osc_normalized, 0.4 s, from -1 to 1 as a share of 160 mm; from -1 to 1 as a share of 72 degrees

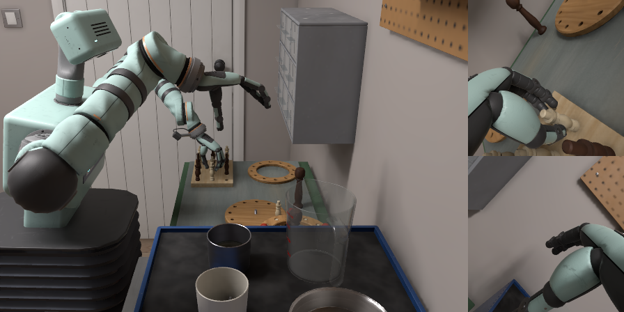R 496 -235 444, 42 8 -90, 88 17 43, 81, tips 13 -10 103, 18 89 104, 3 90 105. L 401 325 79, 0 0 -100, -96 28 0, 22, tips 12 -22 104, 20 -56 106, 6 -57 105. Base. Camera 484 -1071 710, -1 92 -39, 100 1 0

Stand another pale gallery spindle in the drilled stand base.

[0.000, 0.000, 0.000, 0.000, 0.000, 0.000, -1.00, 0.000, 0.000, 0.000, 0.000, 0.000, 0.000, 0.000, 0.000, 0.000, 0.000, 0.000, 0.000, 0.000, 0.000, 0.000, 0.82, 0.001, -0.020, 0.000, 0.000, 0.020, 0.001, 0.000, 0.029, 0.000, 0.000, 0.000, 0.000]
